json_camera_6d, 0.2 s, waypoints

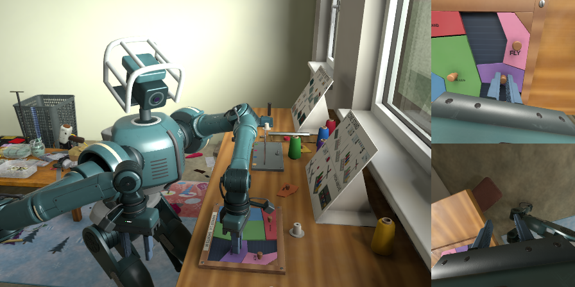R -190 268 885, 2 93 38, -97 -7 24, 46. L 60 289 1013, 2 93 37, -34 36 -87, 13. Base. Camera 676, -2 -93 -37
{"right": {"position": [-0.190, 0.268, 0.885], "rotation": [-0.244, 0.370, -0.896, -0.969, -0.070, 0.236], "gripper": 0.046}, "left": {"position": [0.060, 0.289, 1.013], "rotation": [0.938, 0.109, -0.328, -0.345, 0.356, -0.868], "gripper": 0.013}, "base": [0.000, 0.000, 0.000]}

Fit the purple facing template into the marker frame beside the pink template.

{"right": {"position": [-0.190, 0.268, 0.885], "rotation": [-0.244, 0.370, -0.896, -0.970, -0.068, 0.235], "gripper": 0.046}, "left": {"position": [0.060, 0.290, 1.013], "rotation": [0.941, 0.106, -0.320, -0.337, 0.357, -0.871], "gripper": 0.026}, "base": [0.000, 0.000, 0.000]}
